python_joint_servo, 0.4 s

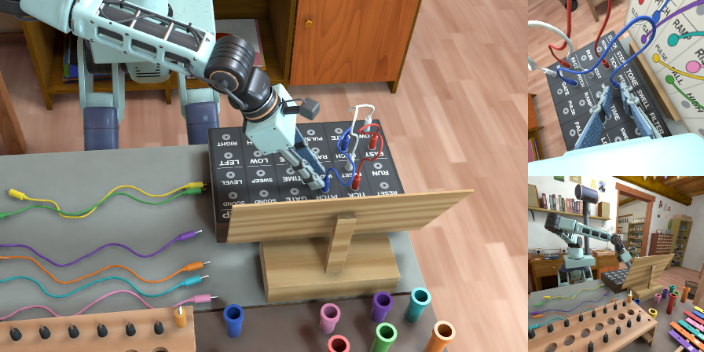R joints 32 68 83 107 -63 45 -10, 496 316 108, 8 54 -84, 98 -20 -3, 20. Torso joints 263. Base. Camera 1192 105 933, -64 11 -76, 11 99 5
arm.servo_j([0.562, 1.183, 1.444, 1.870, -1.096, 0.780, -0.179])
arm.gripper.move(0.020)
torso.move(0.263)
base.move(0.000, 0.000, 0.000)

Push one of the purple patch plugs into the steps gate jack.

arm.servo_j([0.567, 1.070, 1.453, 1.750, -0.866, 1.017, 0.045])
torso.move(0.264)
